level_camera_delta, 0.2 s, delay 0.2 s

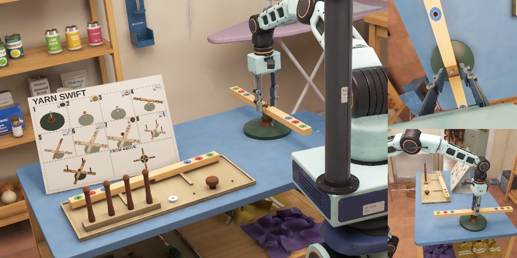R 178 760 1880, 1 100 -1, -90 0 -43, 44. Camera 1677, -4 40 91, 100 9 0

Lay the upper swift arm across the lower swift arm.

R488432488500492500500
